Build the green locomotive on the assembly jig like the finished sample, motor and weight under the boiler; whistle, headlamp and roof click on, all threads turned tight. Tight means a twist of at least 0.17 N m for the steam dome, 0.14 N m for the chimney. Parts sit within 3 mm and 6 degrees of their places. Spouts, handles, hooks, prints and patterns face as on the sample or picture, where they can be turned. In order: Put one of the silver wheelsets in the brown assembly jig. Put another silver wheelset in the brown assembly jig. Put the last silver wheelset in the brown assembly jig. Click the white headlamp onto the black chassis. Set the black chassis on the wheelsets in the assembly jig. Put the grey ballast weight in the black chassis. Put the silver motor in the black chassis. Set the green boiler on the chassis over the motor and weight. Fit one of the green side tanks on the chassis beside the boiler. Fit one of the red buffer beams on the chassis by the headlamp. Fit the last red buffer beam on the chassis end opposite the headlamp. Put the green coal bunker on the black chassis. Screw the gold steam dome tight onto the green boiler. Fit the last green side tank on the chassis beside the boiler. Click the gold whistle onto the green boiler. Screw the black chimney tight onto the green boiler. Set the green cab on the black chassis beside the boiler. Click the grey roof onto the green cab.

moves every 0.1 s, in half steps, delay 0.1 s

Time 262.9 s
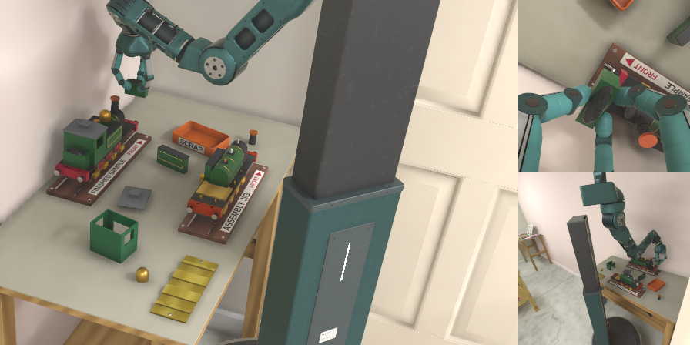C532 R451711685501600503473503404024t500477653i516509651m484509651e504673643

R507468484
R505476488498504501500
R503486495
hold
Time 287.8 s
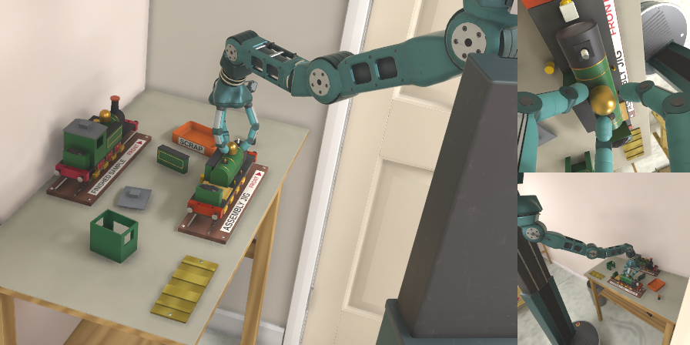C532 R513719636513596476545472415036t500474652i523513653m477513652e558648587

R502500499500506500500t500505500i495497500m504498500
R502500499500508500500t500505500i495497500m504498500
R501500502500520500500t500499500i495497500m504498500
R503500500500538500500t500499500i497499500
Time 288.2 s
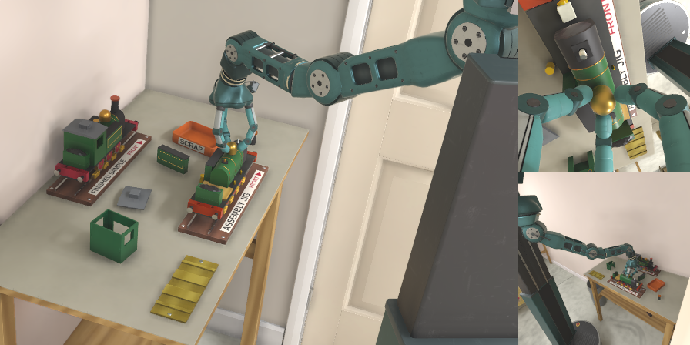C532 R513719636512596475541473413025t500479653i518510653m482510652e558649587

R504500499500568500500i499500499m501499500
R504500499500596500500t500506498i494496497m505497498
R503500500500612500500t500510496i489494494m509495495
R503500500500616500500t500513495i486492493m513492493
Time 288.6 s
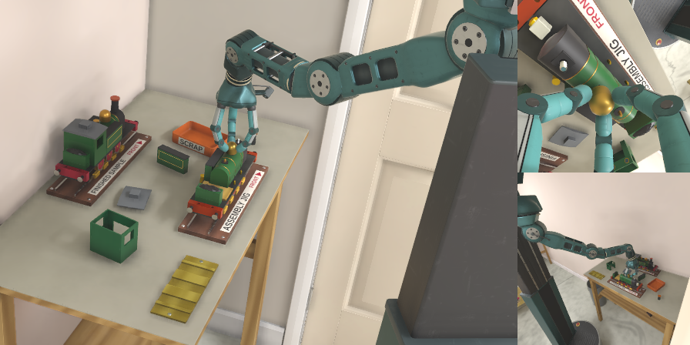C532 R514719635497596472491472404022t500478652i515509652m483510652e558648587

R504500499500616500500
R503498497500616500500
R503498497500616500500
R503500497500616500500
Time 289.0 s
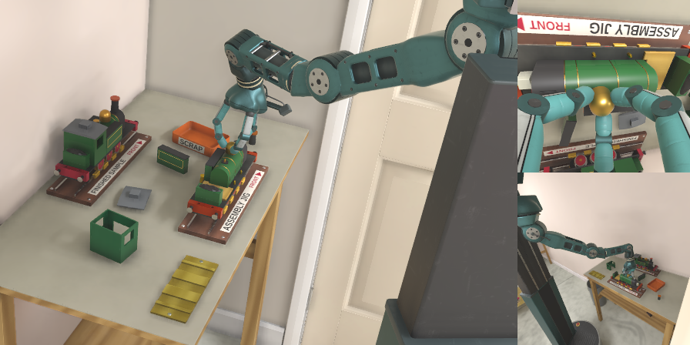C532 R514719635478596483424472442021t500480652i514508652m484509652e558648587

R502500496500616500500
R502498496500616500500
R502500496498616501500
R500500497498616501500
